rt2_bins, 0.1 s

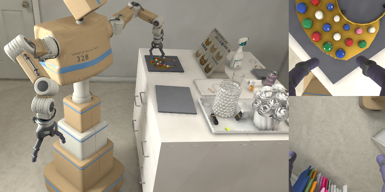R 405 -525 176, 0 0 -100, 0 100 0, 126, tips 0 -74 146, 0 74 147. L 103 683 97, -3 19 -98, 99 16 0, 59, tips 0 39 146, 0 -36 147. Base. Camera 1188 -994 1071, -47 68 -56, 78 62 9

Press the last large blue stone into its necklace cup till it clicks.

0 128 128 128 128 128 128 0 128 128 128 128 128 128 125 129 137 139 129 120 104 128 128 128 128 128 128 128 128 128
